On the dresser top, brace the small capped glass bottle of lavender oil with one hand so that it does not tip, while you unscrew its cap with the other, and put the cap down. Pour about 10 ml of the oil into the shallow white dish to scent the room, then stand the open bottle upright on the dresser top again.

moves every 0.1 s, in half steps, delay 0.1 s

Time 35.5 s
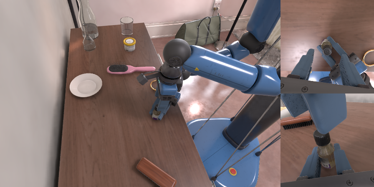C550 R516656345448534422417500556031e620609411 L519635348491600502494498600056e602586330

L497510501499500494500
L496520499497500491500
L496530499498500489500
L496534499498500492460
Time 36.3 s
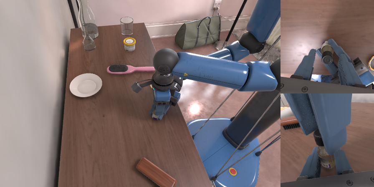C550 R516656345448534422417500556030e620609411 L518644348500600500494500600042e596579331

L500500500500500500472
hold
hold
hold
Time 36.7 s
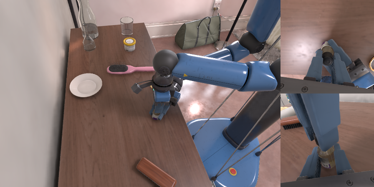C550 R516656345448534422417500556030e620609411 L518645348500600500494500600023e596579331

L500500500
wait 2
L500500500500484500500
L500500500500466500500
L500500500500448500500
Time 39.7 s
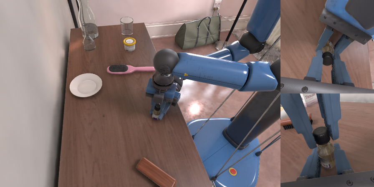C550 R516656345448534422417500556030e620609411 L518644348500600500598500481023e596579331

L500500500502402501500
L500500500502418501500
L500498500500440500500
L500494500500468500500
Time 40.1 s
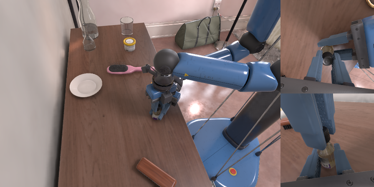C550 R516656345448534422417500555030e620609411 L518644348500600500586500551023e597580331

L500490500500490500500
L500492500
hold
hold
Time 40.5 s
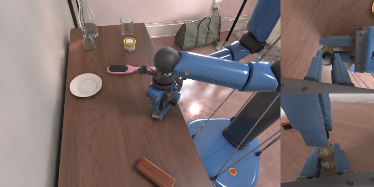C550 R516656345448534422417500555030e620609411 L519643348500600500578500563023e597580331

hold
L498486499
L499472494500498500500
L503476478502488504500
L505490460503476507500
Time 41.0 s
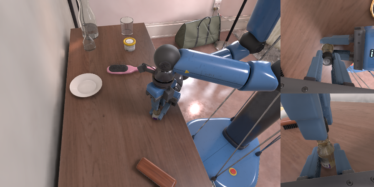C550 R516656345448534422417500555030e620609411 L518639347500600500578500563023e597580330

L506502448503470509500
L505508443504468512500
L506510441504466512500
L506510441502466511500
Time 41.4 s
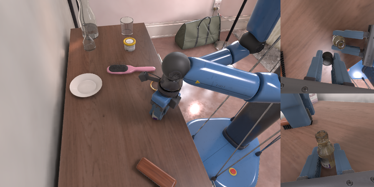C550 R516656345448534422417500555030e620609411 L519639337492600502562504578023e603587325

L506514441502466511500
L506520441504468508500
L508544450502472497500
L510570461500478486500
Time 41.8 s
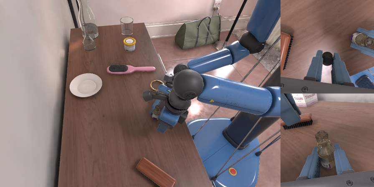C550 R516656345448534422417500556030e620609411 L521642324484599502540505592023e610593319

L509576480499488480500
L506568494499498480500
L504548501499500487500
L502528501499500494500
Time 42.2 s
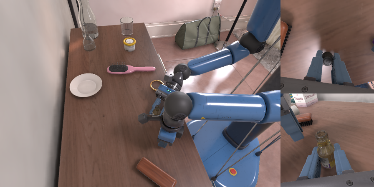C550 R516656345448534422417500556030e620609411 L523658318497600500531501595023e604588317

L502512501
hold
hold
hold
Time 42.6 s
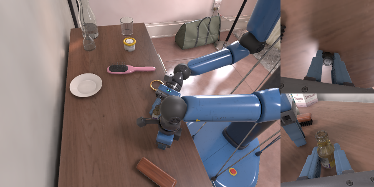C550 R516656345448534422417500556030e620609411 L523661318499600500530500595023e602587317

hold
hold
hold
R497488501 L500502500501500498527
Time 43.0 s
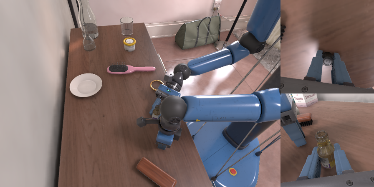C550 R516656345448534422417500556030e620609411 L523661318499600500531500595023e602587317

R492470504503500499500
R472450517509500501500
R450442531517502504500
R428452543522502503500 L500502500
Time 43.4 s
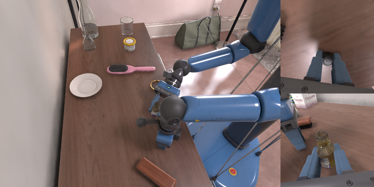C550 R514650347448537423417498556030e620609411 L523661318500600500530500595029e601586317

R415468554524502504500
R408486558525502505500
R406502560527504504500 L500498500499500502500
R406506560525504502500 L497490501499500504500
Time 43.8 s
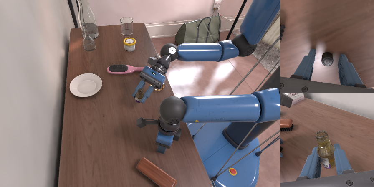C550 R496642358445548431418485555030e607611407 L523662318500600500530500595050e601586317

R409506559524502504500 L497480501500500510500
R409506559525502505500 L499464497500500517500
R408508561527504504500 L507454493500498524500
R408506561527504504500 L520452482500496529500
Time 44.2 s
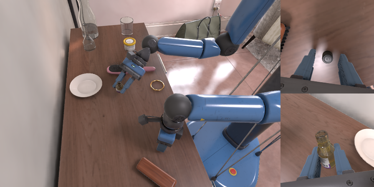C550 R475644371443558442419473553030e589609407 L522657318492600500530502595050e607591317

R408504561525504505500 L535454470499494531500
R409504559525504505500 L541456465498492532500
R411506560525502505500 L542456463498492532500
R413506557524502504500 L541456465498492532500
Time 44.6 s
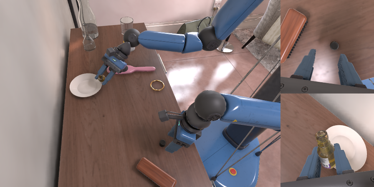C550 R454646385439566456422460548030e570604408 L529646313469595498525510596050e626603315

R421504553522504503500 L541456465498492532500
R441502540516504501500 L538458468499492531500
R463500526511502502500 L535462470499492526500
R483500510 L526472476498494521500
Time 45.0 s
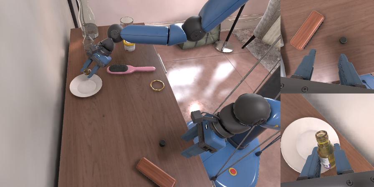C550 R437647396437571468423452542030e553594410 L538637305448585495516516597050e645609315

L516482484498496513500
L507492493
hold
hold
